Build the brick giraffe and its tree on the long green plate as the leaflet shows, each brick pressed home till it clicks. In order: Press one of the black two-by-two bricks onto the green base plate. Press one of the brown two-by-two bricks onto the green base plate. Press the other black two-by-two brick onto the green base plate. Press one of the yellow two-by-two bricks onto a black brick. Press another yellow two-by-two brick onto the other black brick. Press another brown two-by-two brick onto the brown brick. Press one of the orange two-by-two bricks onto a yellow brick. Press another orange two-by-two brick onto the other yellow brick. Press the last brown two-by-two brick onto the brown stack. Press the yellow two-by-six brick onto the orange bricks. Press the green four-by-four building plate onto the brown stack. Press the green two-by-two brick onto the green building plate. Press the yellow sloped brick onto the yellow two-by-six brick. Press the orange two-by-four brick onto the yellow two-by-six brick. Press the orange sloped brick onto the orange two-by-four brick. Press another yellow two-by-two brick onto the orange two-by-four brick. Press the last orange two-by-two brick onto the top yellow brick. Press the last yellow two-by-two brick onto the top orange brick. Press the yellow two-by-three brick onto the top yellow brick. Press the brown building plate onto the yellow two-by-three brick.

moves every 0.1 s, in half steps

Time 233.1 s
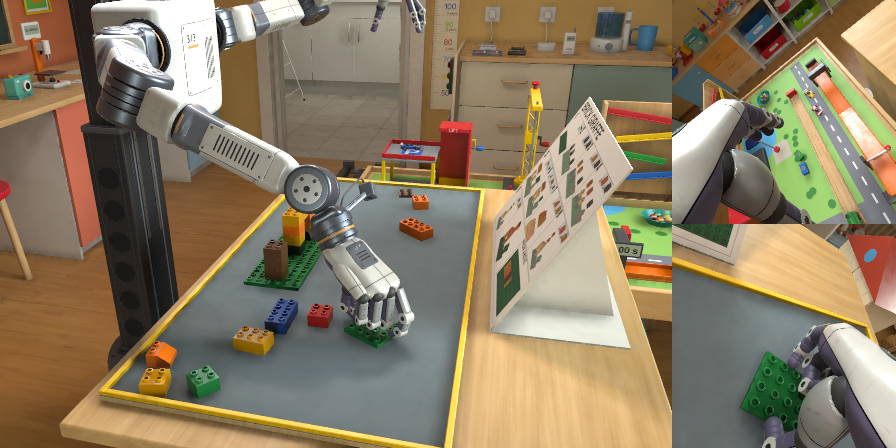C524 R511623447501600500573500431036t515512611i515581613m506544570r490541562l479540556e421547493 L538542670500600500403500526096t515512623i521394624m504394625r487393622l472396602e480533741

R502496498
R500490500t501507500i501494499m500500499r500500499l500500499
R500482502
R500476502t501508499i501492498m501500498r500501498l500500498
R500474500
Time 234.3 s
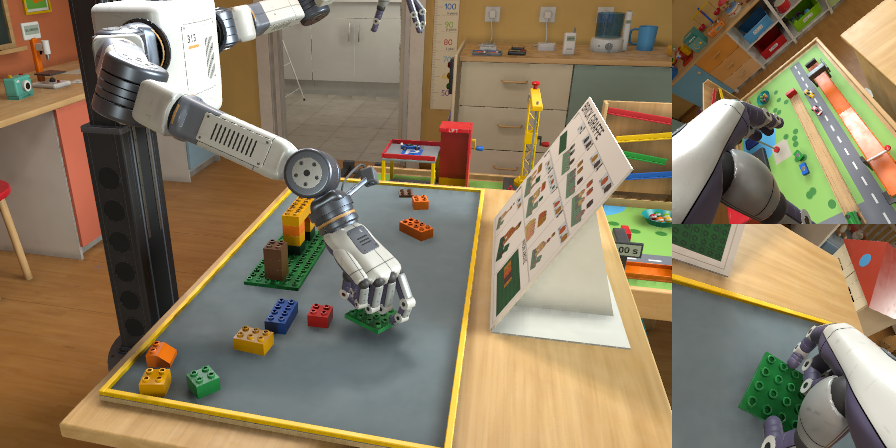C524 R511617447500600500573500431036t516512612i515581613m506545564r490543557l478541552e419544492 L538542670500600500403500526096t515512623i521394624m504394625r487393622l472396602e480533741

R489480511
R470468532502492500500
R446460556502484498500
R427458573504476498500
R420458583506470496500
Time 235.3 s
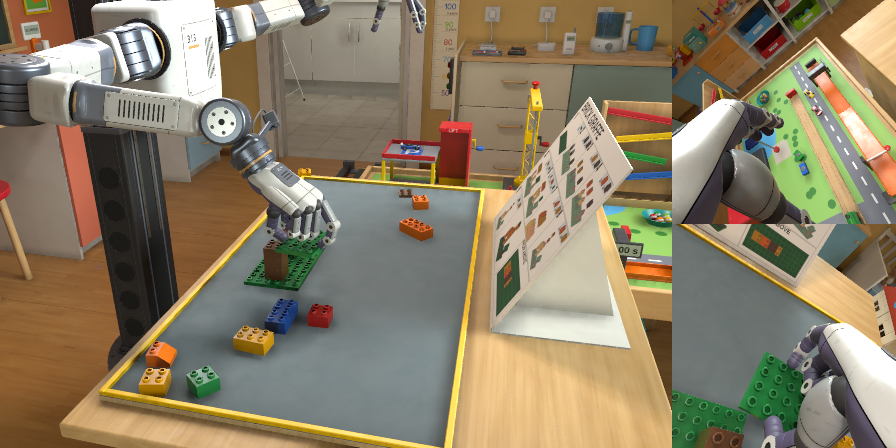C524 R482602478503600506593500463036t515512612i515581613m506545563r490543557l478541552e376543489 L538543670500600500403500526096t515512623i521394624m504394625r487393622l472396602e480533741

R424484579506474500500e418524522
R448500555504482500500e443522518
R474520524504488500500
R496526502
R502520496
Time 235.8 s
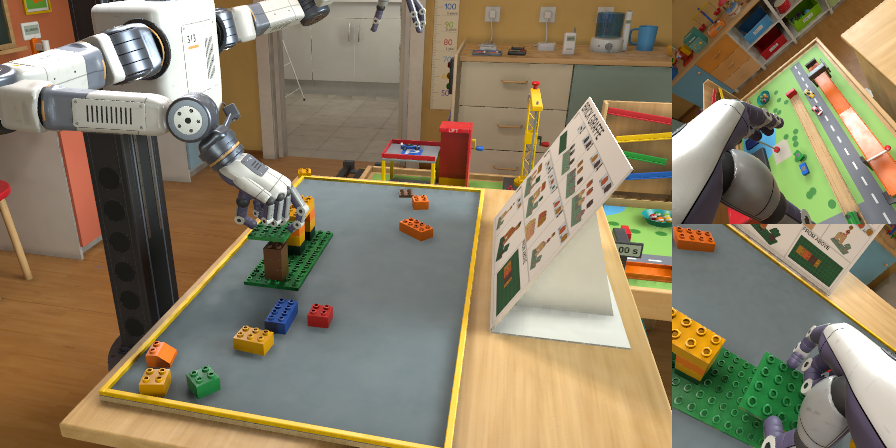C524 R471603489502600509597500476036t515512612i515581613m506545563r490543557l478541552e364547492 L538542670500600500403500526096t515512623i521394624m504394625r487393622l472396602e480533741

R502508496
hold
R500500500
hold
hold
R502506496498502502500
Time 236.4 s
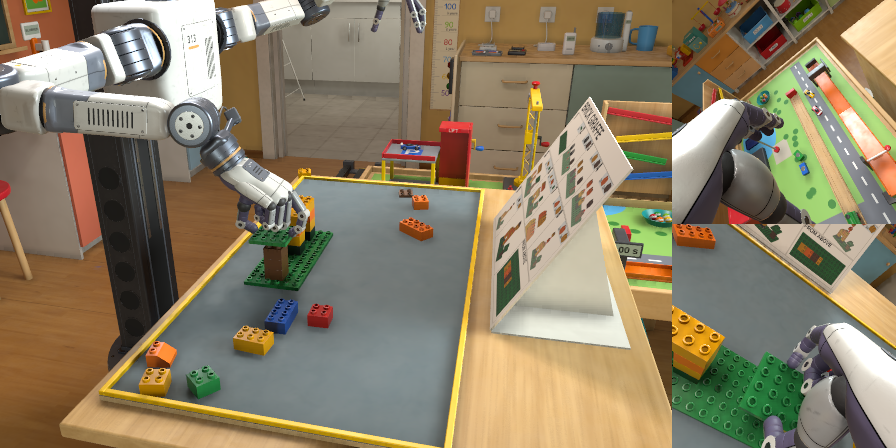C524 R471604488502600510597500476036t515512612i515581613m506545563r490543557l478541552e364547492 L538542670500600500403500526096t515512623i521394624m504394625r487393622l472396602e480533741

R504512494
R507514492
R504514494
R502516498
R498522500
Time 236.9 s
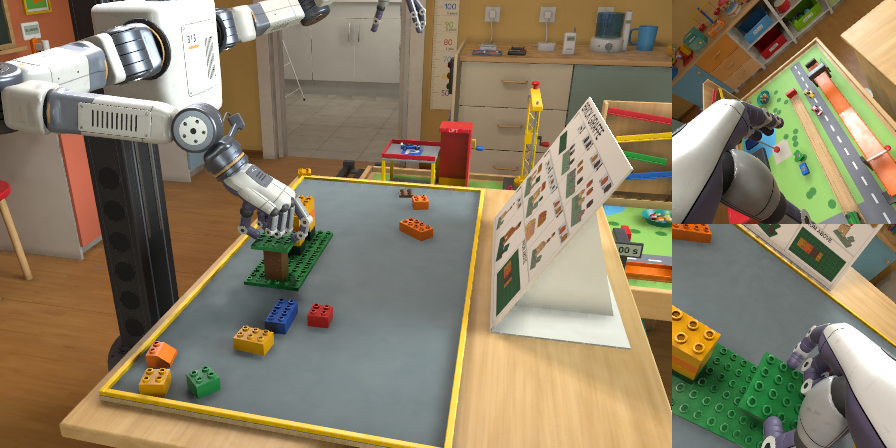C524 R472606487502600508597500476036t515512612i515581613m506545563r490543557l478541552e366546491 L538542670500600500403500526096t515512623i521394624m504394625r487393622l472396602e480533741

R496530502
R494538504500500502500
R494538502
Rt501511500i502489499l500500499
R494536500
Rt501509501i501489500
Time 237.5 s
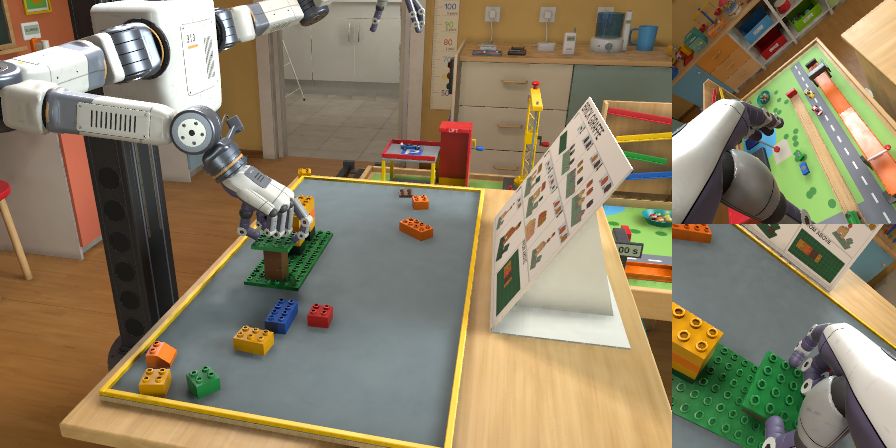C524 R472607488503600507597499475036t515513610i515583611m506545563r490543557l478541551e366546491 L537542670500600500403500526096t515512623i521394624m504394625r487393622l472396602e480533741

Rt501505501i501493501m500499501r500500501l501500501
R496526500t500505501i500494501m500499503r500499502l501499502
R500506500
R500494500i501494501m500500503r500499503l500499503
R500490500
R500488500
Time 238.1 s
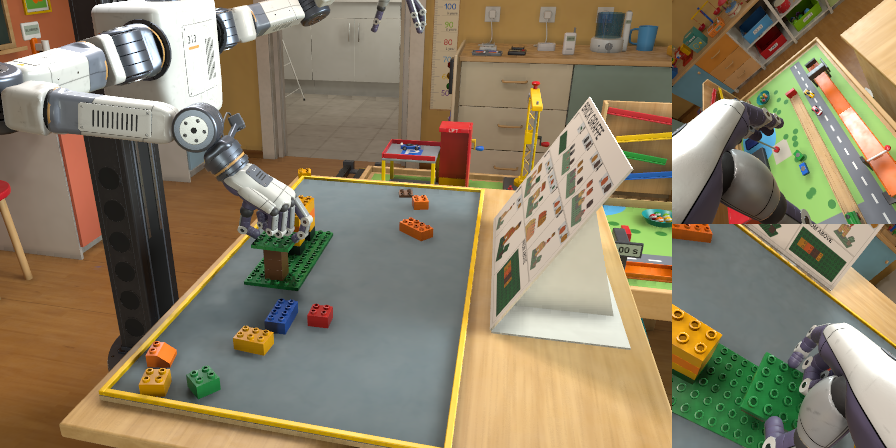C524 R472606488501600508597501476036t515512611i515582613m506544567r490542560l478540554e366546491 L538543669500600500403500526096t515512623i521394624m504394625r487393622l472396602e480533741

R500490502t501506499i501494499m500500501
R498494504t501507499i501493498
R493496508
R491496507500502500500t500508499i500491498m500500498r500500498l501501499
R494498504t500509498i501490498l500501498
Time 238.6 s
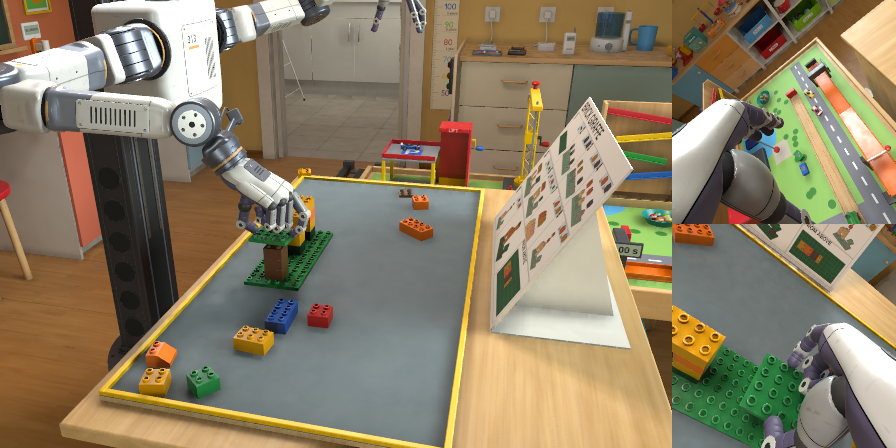C524 R471604489501600508597501475036t515513611i515582612m506544568r490542560l478540555e365547492 L538542670500600500403500526096t515512623i521394624m504394625r487393622l472396602e480533741

hold
R500502500t500511498i501489498m500500498r499501498
hold
R500502500t500512498i501488497m500501498r500501498l500501499
hold
R500500500
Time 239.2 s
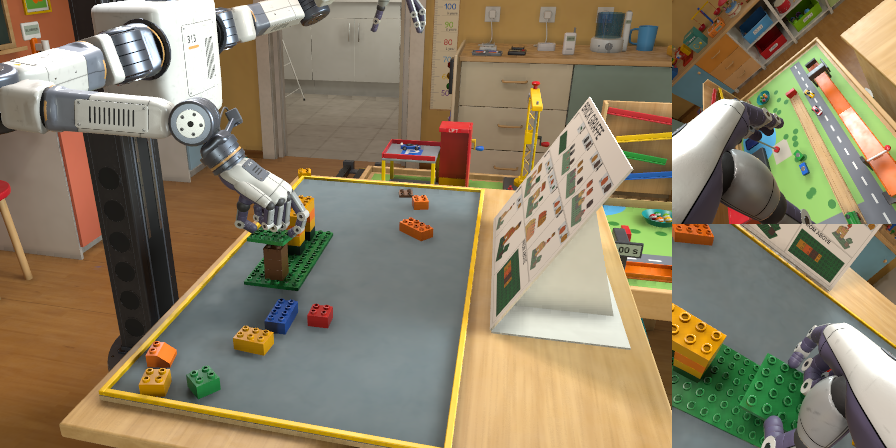C524 R471604489501600508597501475036t515513611i515582612m506545564r490543557l478542552e364547492 L538542670500600500403500526096t515512623i521394624m504394625r487393622l472396602e480533741

R500496500502498498500
R500494498506496498500
R500494496514494495500
R500498496519492493500
R500504496515494493500
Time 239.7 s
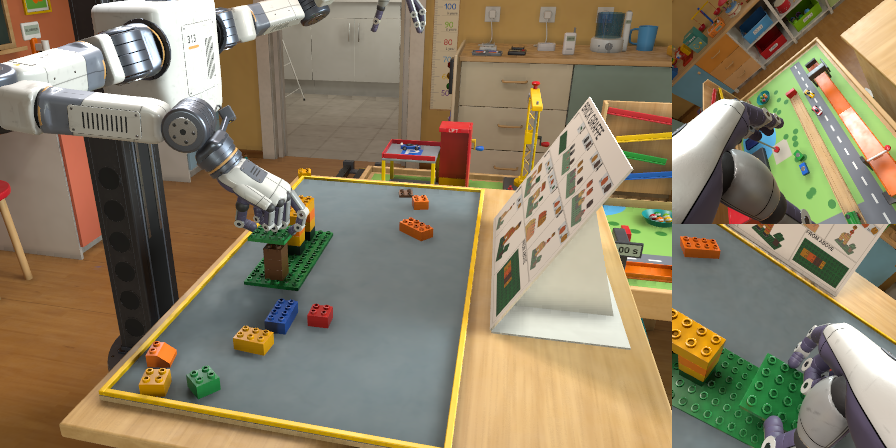C524 R471603489504598518598500479036t515513611i515582612m506545564r490543557l478542552e364547492 L538542670500600500403500526096t515512623i521394624m504394625r487393622l472396602e480533741

R500506496508498497500
hold
hold
hold
R498504496e498520502 Le500500502
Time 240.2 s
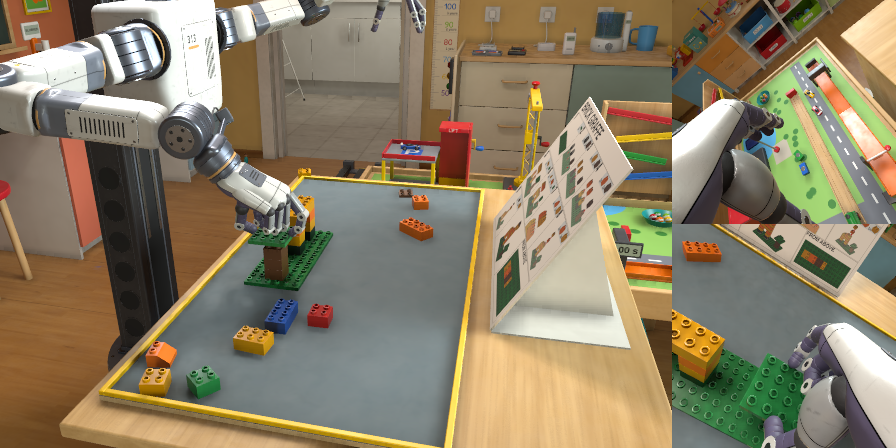C524 R471604488505598520598499479036t515513611i515582612m506545564r490543557l478542552e364547492 L538542670500600500403500526096t515512623i521394624m504394625r487393622l472396602e480533741

R500510496e498534504
R506512498502500500500e504538502
R508514501e510520499
R506512498
R502516500
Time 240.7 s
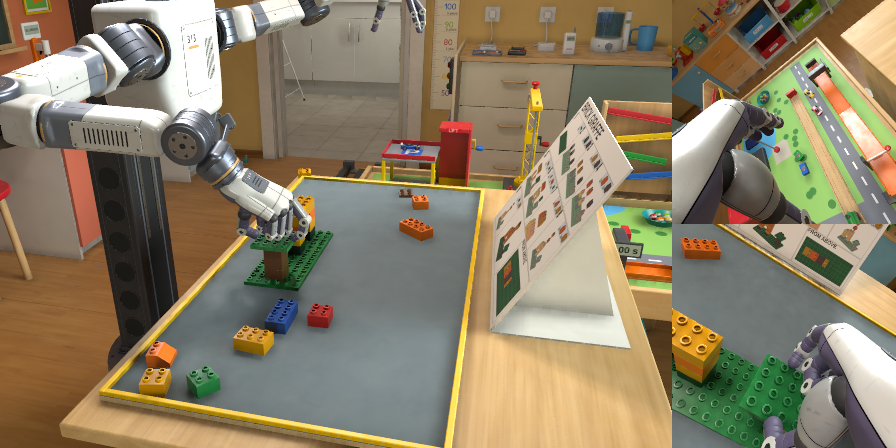C524 R472606488505598521598499479036t515512611i515581612m506545564r490543557l478542552e364552492 L538542670500600500403500526096t515512623i521394624m504394625r487393622l472396602e480533741

R498524502
R496532502
R494538502e496492500
R494538502
hold
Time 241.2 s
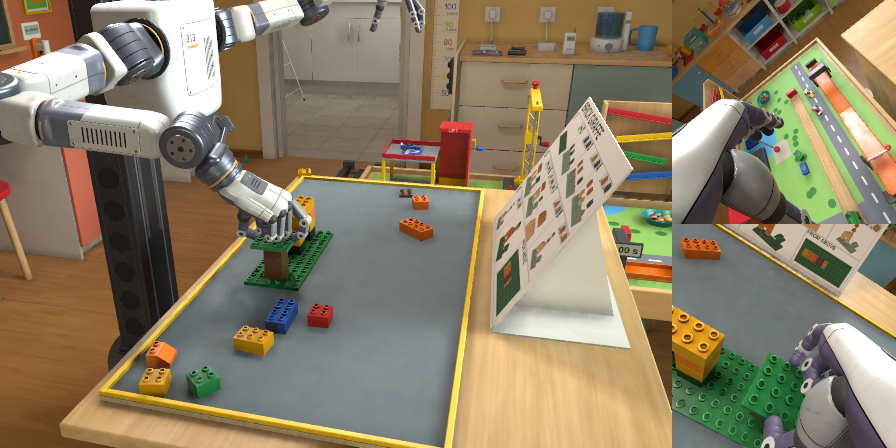C524 R472607488507598520598497479037t516512610i515582610m506545564r490543557l478542552e364551492 L537542670500600500403500526096t515512623i521394624m504394625r487393622l472396602e480533741

hold
R498518502t500510500i501489500m500500499l500500499
R502504502t500504500i501495500e502508500
R502498502t500499501i500500501m500500501l500500501e502508500
R500494502t500498503i500503504m500500501l500500501e502506500
R500490502t499498504i500504505e502502500
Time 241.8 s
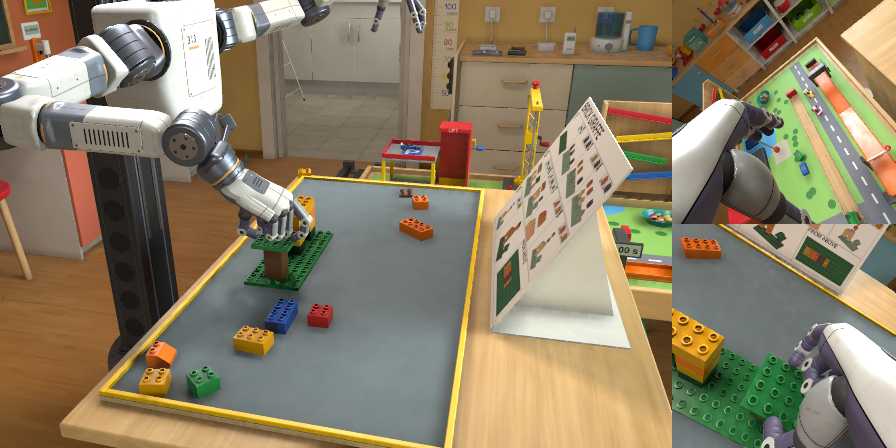C524 R472606488505598521598499479038t516511611i515583612m506545564r490543556l478542552e364553492 L538542670500600500403500526096t515512623i521394624m504394625r487393622l472396602e480533741

R500490500496500502500t500498503
R502490494478498504500t500499502i500501503m500499502r500499502l500500501
R505492492459498509500t500499502m500499505r500498504l501497503e515468491
R506492494465500508500i500499501m500499507r500499503l501499503e515470493
Rm500499507r500497504e510486497
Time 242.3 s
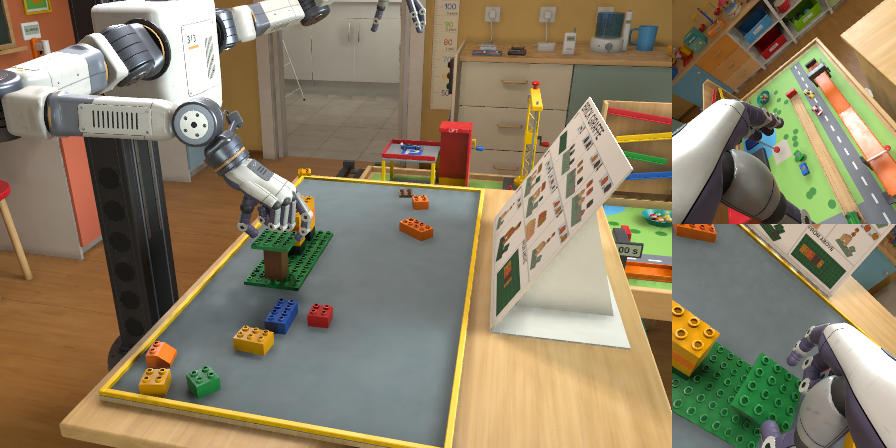C524 R473604487500600501598500480041t515509616i515586617m506544569r490541560l478540555e366549491 L538542670500600500403500526096t515512623i521394624m504394625r487393622l472396602e480533741

Ri500499500r500499505l501498503
R500500498500500500500i500499500m500500503l501498503
Rr500501503l501499503
Rt500505493i500495493r500500502l500500502
hold
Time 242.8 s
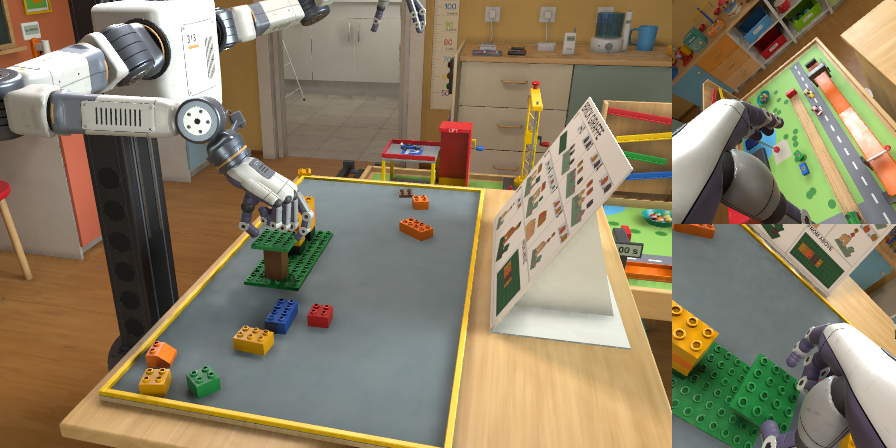C524 R473604486500600500598500480038t515510615i515583615m506544574r490540565l479539559e367549491 L538542670500600500403500526096t515512623i521394624m504394625r487393622l472396602e480533741

Rt501505493i501496493l500500501
Rt501504496i501496496
Rt501504497i501495498
Rt500504498
Rt500505499i500495500
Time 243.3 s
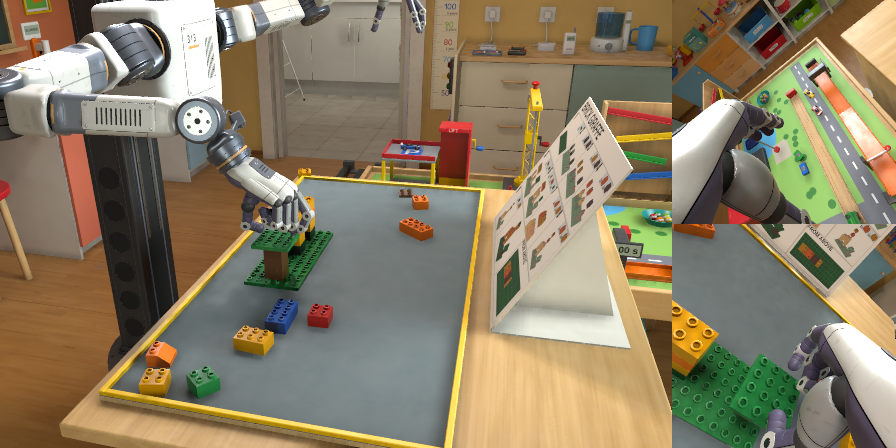C524 R473604486500600500598500480026t516518606i516575608m506544574r490540566l479539559e367549491 L538542670500600500403500526096t515512623i521394624m504394625r487393622l472396602e480533741

Ri501495500
Rt501503500i501495500
Rt501502500i501495500
Ri500495500
Rt500503500i500495500
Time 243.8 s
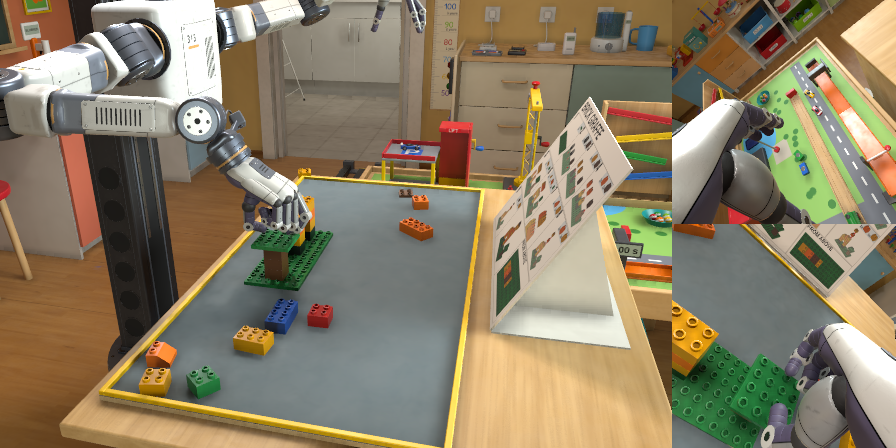C524 R473604486500600500598500480018t517523606i517568608m506544574r490540566l479539559e367549491 L538542670500600500403500526096t515512623i521394624m504394625r487393622l472396602e480533741

Rt500503500i500495500
Rt500504500i500495500
Rt501504500i501495500
Rt501504500i501495500
Rt501504500i501495500
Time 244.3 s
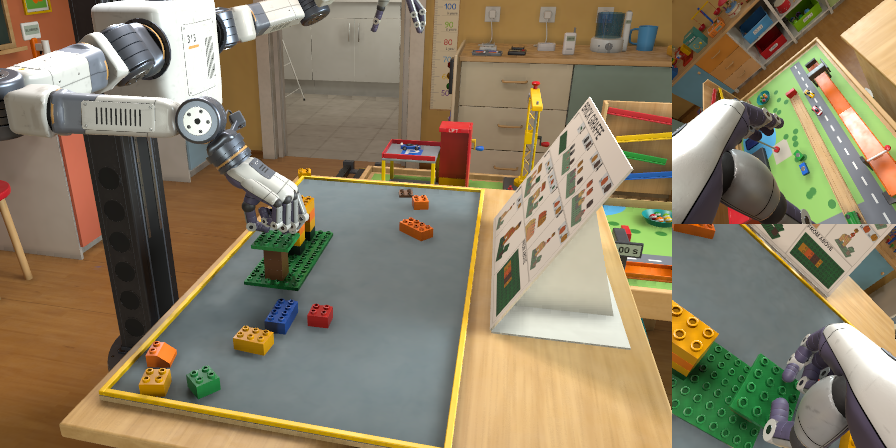C524 R473604486500600500598500480010t517528606i518561608m506544574r490540566l479539559e367549491 L538542670500600500403500526096t515512623i521394624m504394625r487393622l472396602e480533741

Rt500504500i500495500
Rt500504500i500495500
Rt500504500i501495500
Rt500504500i501495500
Rt500504500
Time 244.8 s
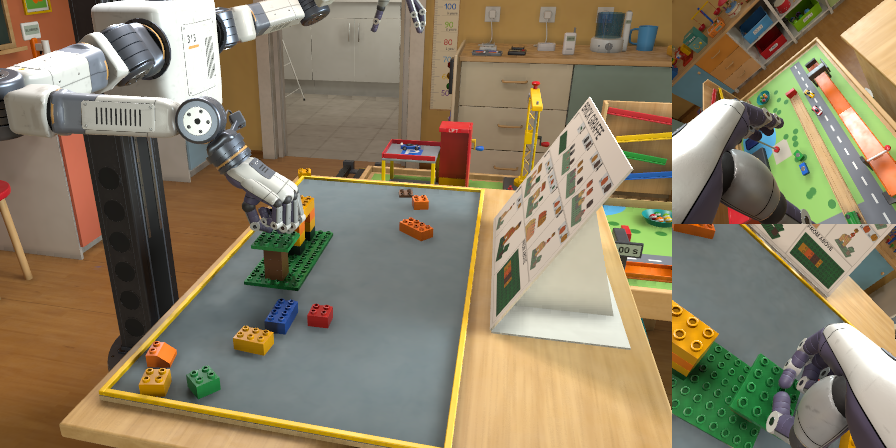C524 R473604486500600500598500480000t518534606i519553608m506544574r490540566l479539559e367549491 L538542670500600500403500526096t515512623i521394624m504394625r487393622l472396602e480533741

Rt500504500
Rt500504500
Rt500504500
Rt500505500
Rt500500499i500499499
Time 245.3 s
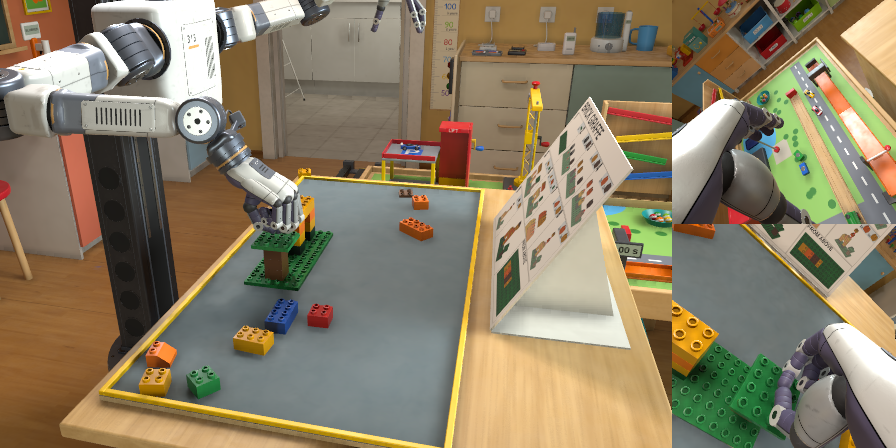C524 R473604486500600500598500480000t518540607i519552609m506544574r490540566l479539559e367549491 L538542670500600500403500526096t515512623i521394624m504394625r487393622l472396602e480533741

Rt500502498i500497498m500500499r500501499l500501499
Rm500500497r500500497l500501498
R500502500l501500497
R498510500m500500497r500500497l500500498
R498520500m500500497l500501498
R498528502r499501498
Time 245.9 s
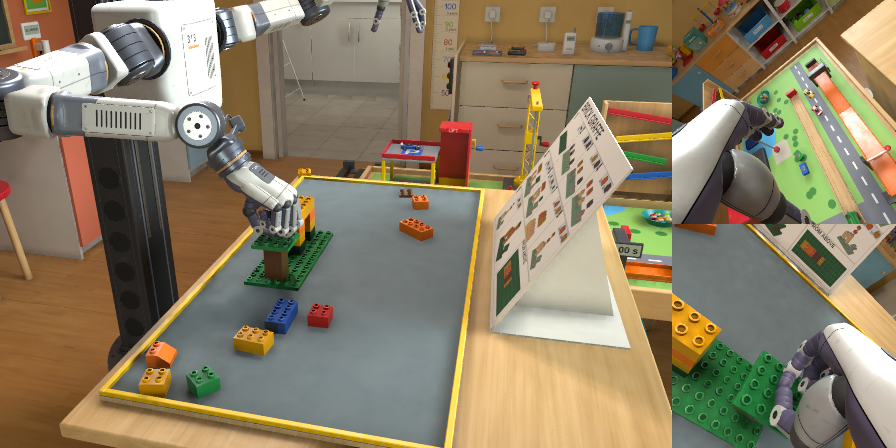C524 R473606486500600500598500480000t517539606i519551608m506544570r490540562l479540556e367549491 L538542670500600500403500526096t515512623i521394624m504394625r487393622l472396602e480533741

R498532502
R494540504t501505498i501496498e504490498
R492550503t502512494i502490494m500500499l501500499e502488496
R492552503t503518491i503485491m500500498r500501498l501500498
Rm500500497r500501497
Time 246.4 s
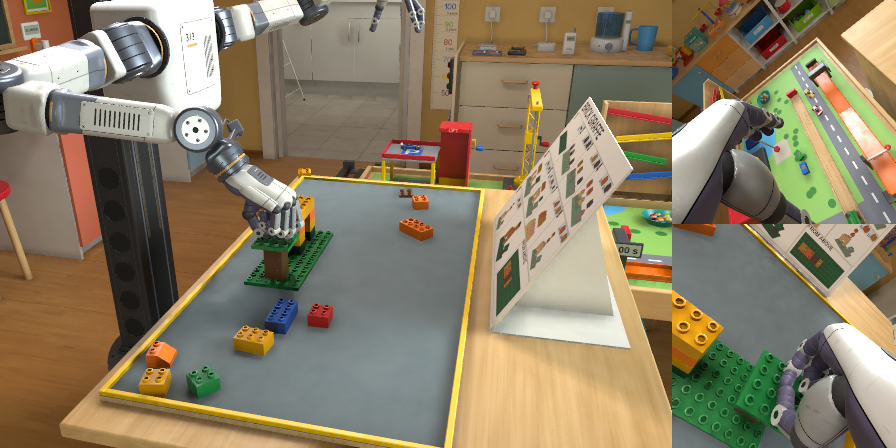C524 R473607487503600499598497480000t517540603i520551605m507544567r490541560l479541554e367547491 L537542671500600500403500526096t515512623i521394624m504394625r487393622l472396602e480533741

Rm500500497l500500498
Rm500500497r500501497l500500498
Rl500501498
R494538502m500501498
R498518500r500501499l500501499
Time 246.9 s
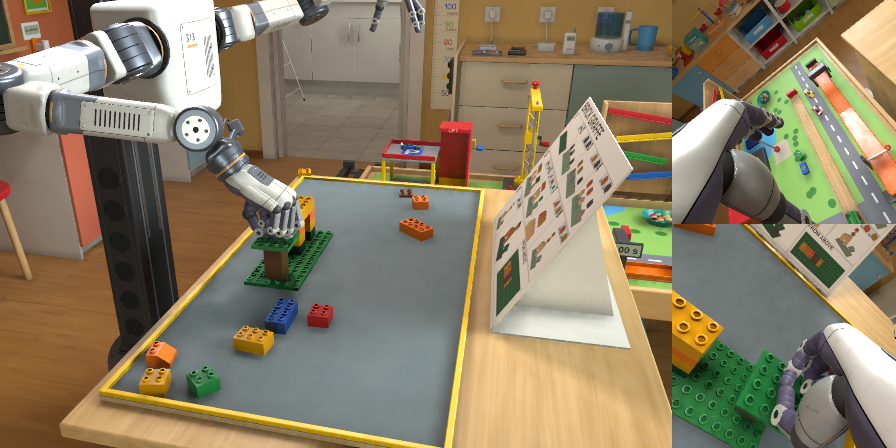C524 R473607487502600499598498480000t517540604i520551605m507544564r490542557l478542552e367547491 L537542670500600500403500526096t515512623i521394624m504394625r487393622l472396602e480533741

R500504500
R500492500i503484490
R500482500t503517489
R500468500t503515490i503486490
R500464500t503516489i503485489
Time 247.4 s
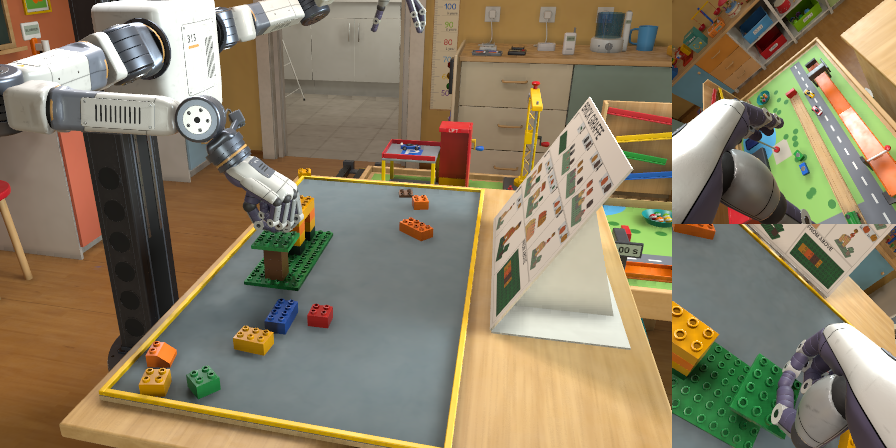C524 R473602486500600500598500480000t517541606i520550607m507545563r490543556l478542551e367547491 L538542670500600500403500526096t515512623i521394624m504394625r487393622l472396602e480533741

R500468500t503517488i503484488
R500484500
R500494500
hold
Rt503516489i503485489m500501499r500501499l500500499 L500500500
R502510502t502511493i502490493m500501497r500501498l500501498
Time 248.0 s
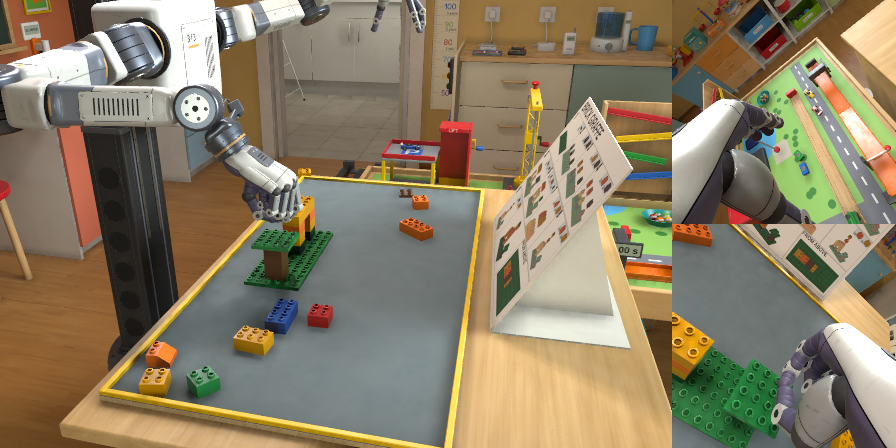C524 R473599486500600500598500480000t517541606i520550607m507545562r490543556l478542551e366547491 L538542670500600500403500526096t515512623i521394624m504394625r487393622l472396602e480533741

R502526504500498500500t502506496i501494496
R502534504t501501498i501499499m500501497r499501498l500501498
R500530502500498500500t501499499i501500500m500500501r499500500l500499501
R500520500i500501500m500499504r500499503l501498503
R500516500m500498506r500498504l501498504
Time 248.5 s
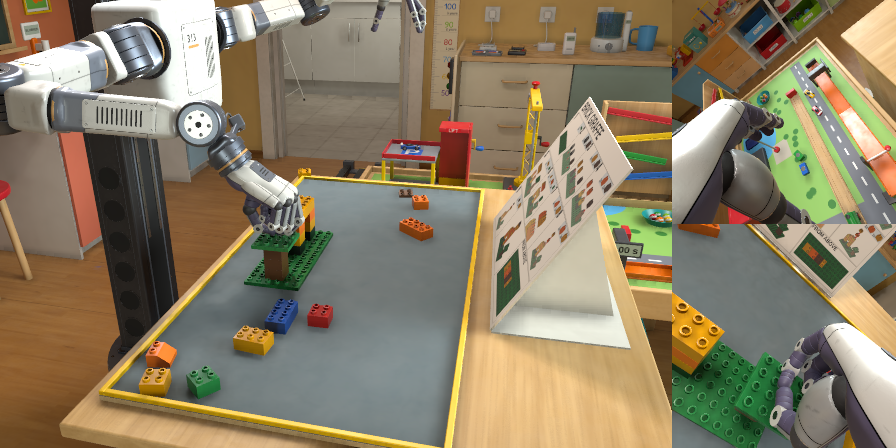C524 R473605487500600500598500481000t517539605i520551607m507546562r490543555l478542550e367547491 L538542670500600500403500526096t515512623i521394624m504394625r487393622l472396602e480533741

R502510500m500498505r500498504l501499504
Rt501505497i501495497m500499504r500499503l501499503
R498504498m500500499r500501499l501500499
R498504496500502500500t501507497i501494497
R496504496t502514492i502488492l500501499
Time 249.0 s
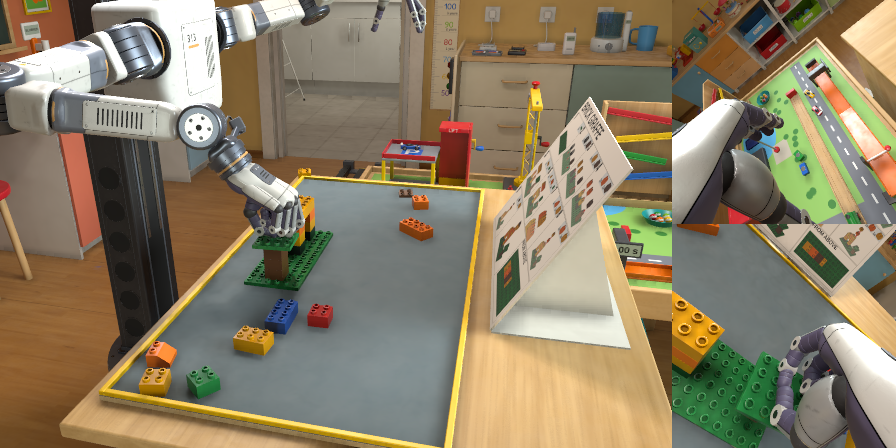C524 R473606487500600500598500480000t517540605i522550606m507544565r490543558l479541552e367547491 L538542670500600500403500526096t515512623i521394624m504394625r487393622l472396602e480533741

R498502496500502500500t503517489i502486490l500501499
Rt503516490m500501499r500500499
hold
Rm500501499
R500504500t504517489i503485489m500500499r500501499
R498512502l500500499
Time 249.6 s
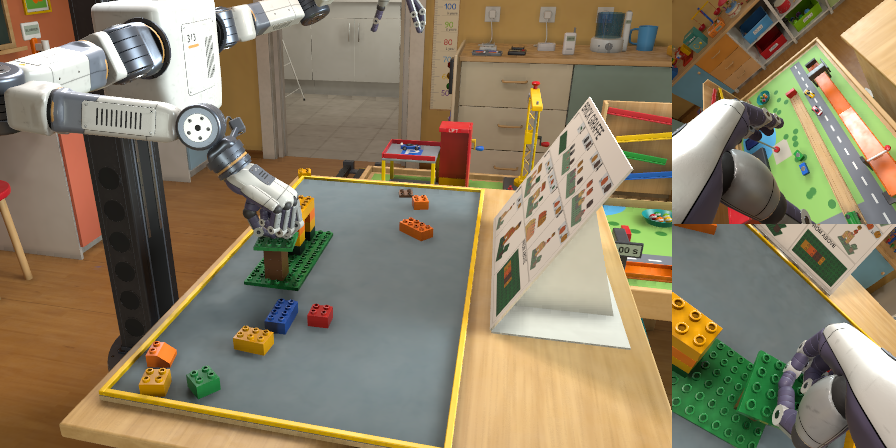C524 R473606486500600500598500480000t516541605i520550606m507545563r490543556l478542551e367547491 L538542670500600500403500526096t515512623i521394624m504394625r487393622l472396602e480533741

R498522502
R496536504
R494548504t504517490
R492552503i503485490
hold
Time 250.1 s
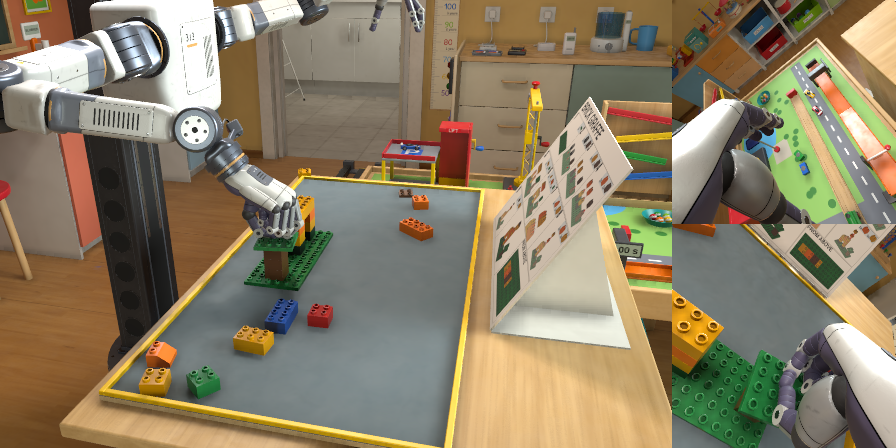C524 R473607487503600499598497480000t516541604i520551605m507545563r490543556l478542551e367546491 L537542671500600500403500526096t515512623i521394624m504394625r487393622l472396602e480533741

hold
hold
hold
R496528502
R500510500
R500496500
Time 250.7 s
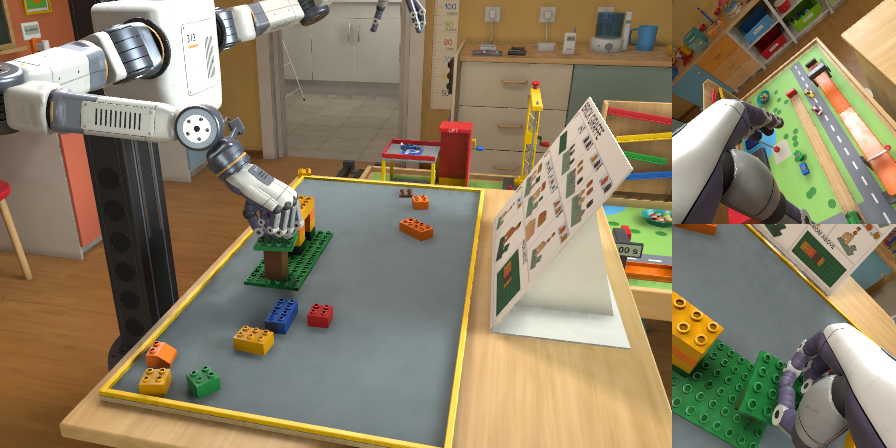C524 R473607487501600500598499480000t516541605i520550606m507545563r490543556l478542551e367547491 L538543670500600500403500526096t515512623i521394624m504394625r487393622l472396602e480533741

R500486500
R500474500
R502464500
R500466500
R500480500
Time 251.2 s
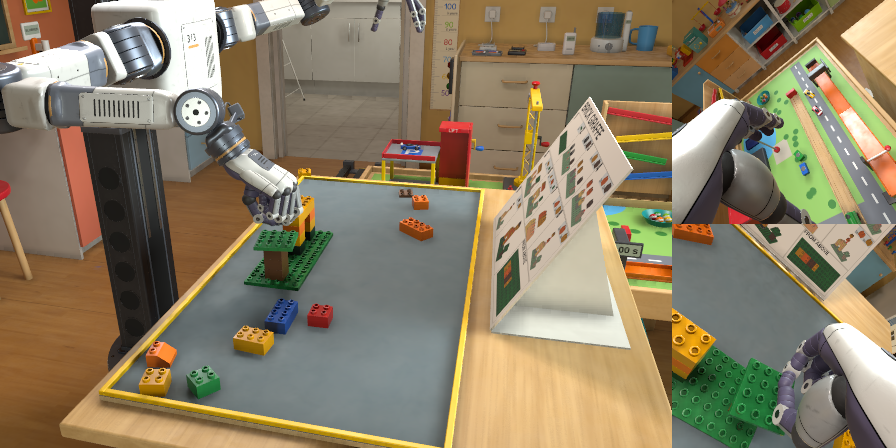C524 R473600487500600500598500480000t516541606i520550607m507545563r490543556l478542551e366547491 L538542670500600500403500526096t515512623i521394624m504394625r487393622l472396602e480533741

hold
hold
R502488506500490500500 L500500500
R501478510500480500500t504512492i503490492m500500501r500499501l500500501
R501480508500484500500t502499498i500504498m500500502r500500503l501498503
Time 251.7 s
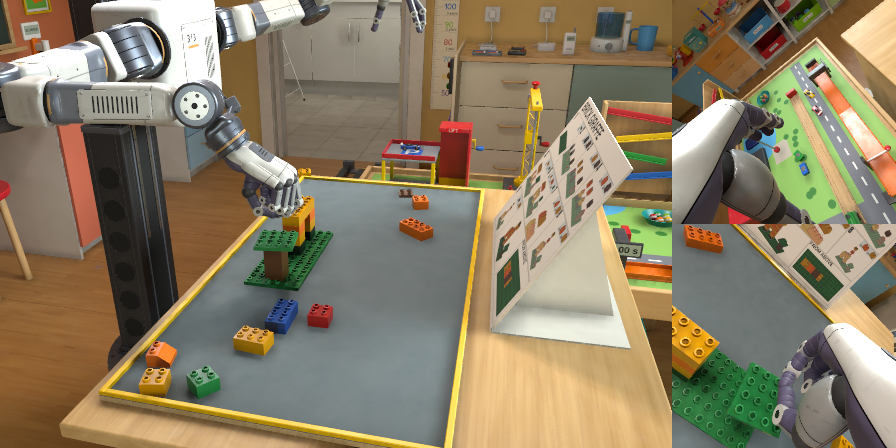C524 R473597488500600500599500488000t516541605i519550607m507545563r490543557l478541551e366546491 L538542670500600500403500526096t515512623i521394624m504394625r487393622l472396602e480533741

R500492504500492500500t501486501i498518501m500497508r500498508l501498505
Rt500483502i498519501m500499506r500498505l501498507
Rt500485503i498515502m499500506r500499503
Rt500493500m499501505r500500502l500500504
Rm500500504r500500502
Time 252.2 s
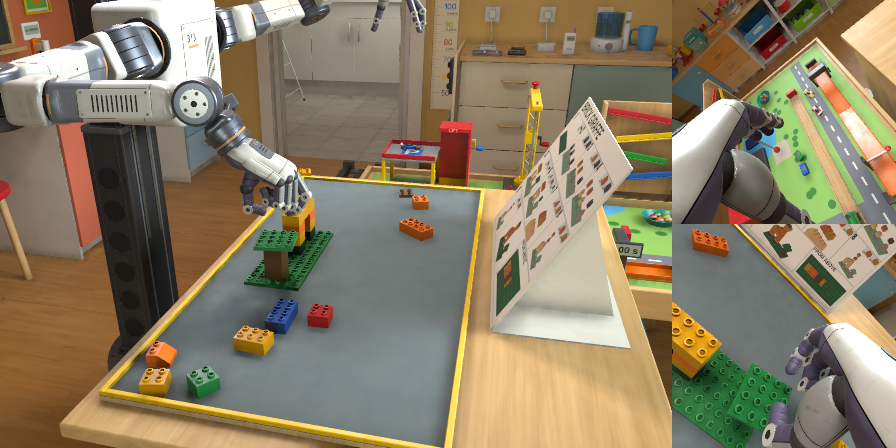C524 R473596488500600500599500490018t517524607i517570608m506544572r490541563l479539559e366546491 L538542670500600500403500526096t515512623i521394624m504394625r487393622l472396602e480533741

Rt500499500i500501502m500500503
Rt501494508i500508510m500501512
Rt501482516i501521516m499510532
Rt501473516i504528513m499538546r500499501
Rt498472508i506524505m501559537
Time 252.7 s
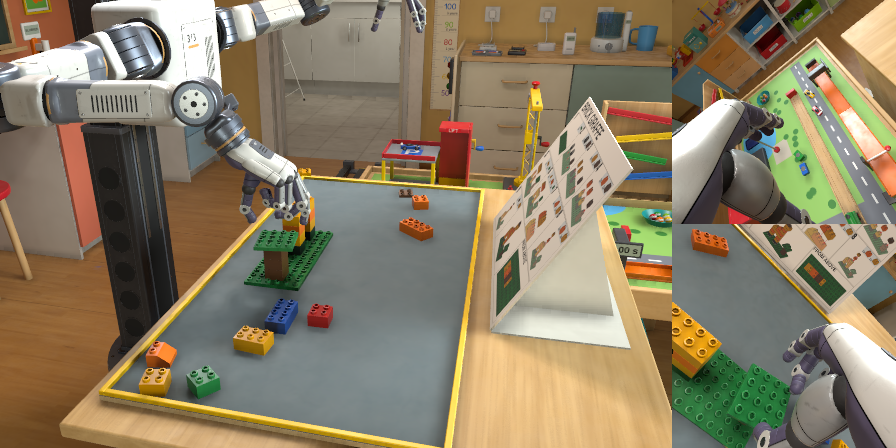C524 R473597488500600500599500490065t518501624i519597625m505565617r490540565l478539560e366546491 L538542670500600500403500526096t515512623i521394624m504394625r487393622l472396602e480533741

Rt499483501i503513500m501544518r500499501
Rt498493499i503505499m501525502r500500501
Rt499497499m500511499
hold
hold
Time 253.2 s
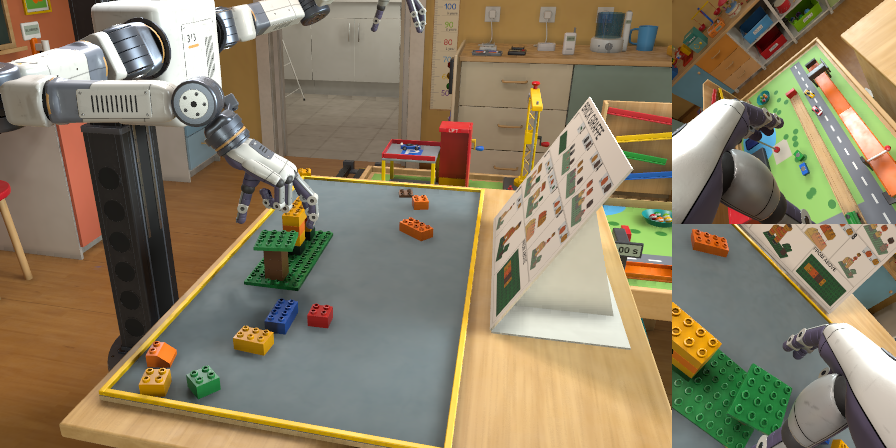C524 R473597488500600500599500490096t516488623i523605624m506606625r490540566l478539560e366546491 L538542670500600500403500526096t515512623i521394624m504394625r487393622l472396602e480533741

hold
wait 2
R500512498t499510501i500485501m500488500
R500526498m500487500
R500534500t500509501i500493501m500487500
R500530500t500507500i500498500m500495500
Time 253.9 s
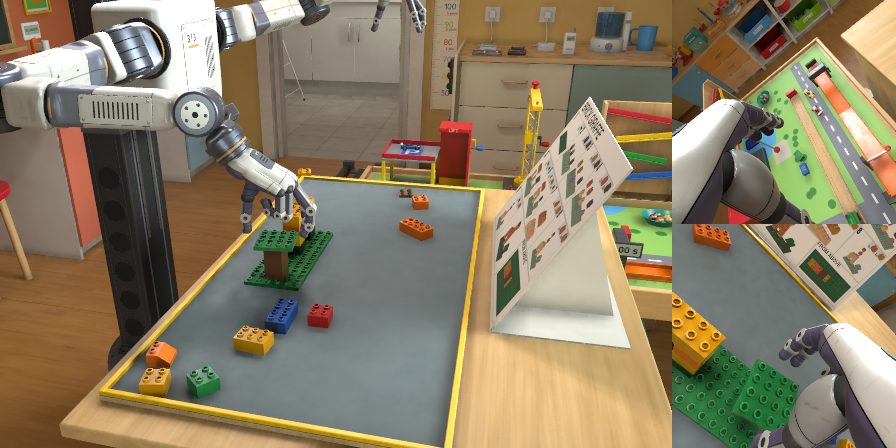C524 R473601488500600500599500490079t515499624i523593625m506592625r490540566l478539560e366546491 L538542670500600500403500526096t515512623i521394624m504394625r487393622l472396602e480533741

R500524500t500505500i500497500m500499500
R500518500t500510501i500493500m500497500r500500498l501500498
R500512500t500501500i500499500m500499500r499500500l501500500
Ri500502500r500500501
Rr500500501l500500501
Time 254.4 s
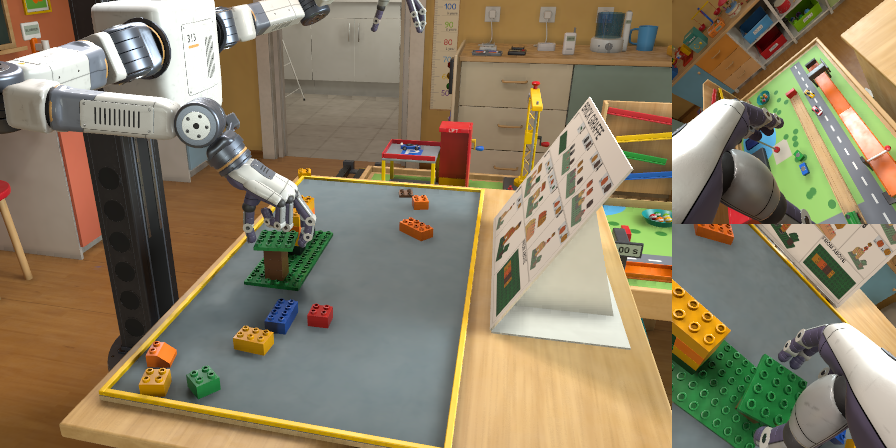C524 R473605488500600500599500490071t515504624i523590625m506590625r490540566l479539559e367546491 L538542670500600500403500526096t515512623i521394624m504394625r487393622l472396602e480533741

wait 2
Rt500506500i500495500m500495500
R502500500
Rt500506500i500495500m500495500
Rt500505500i500495500m500495500
Rt500505500i500495500m500495500
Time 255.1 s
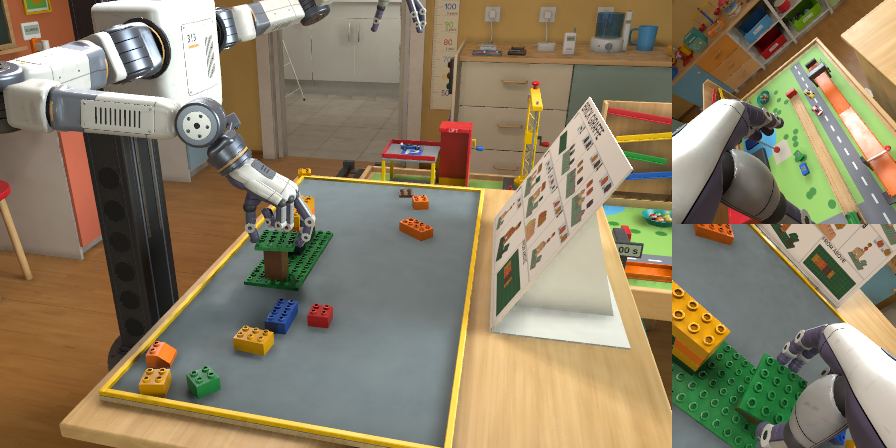C524 R473605488500600500599500490061t515509624i523585625m506585625r490540566l479539560e367546491 L538542670500600500403500526096t515512623i521394624m504394625r487393622l472396602e480533741

Rt500501500i500499500m501500500
Rt501515499i500495500m500495499r500500498l500500498
Rt502528496i499488499m500489498r500500497
Rt503536492i499483498m499483496r500500497l501500497
Rt502534493r500500497
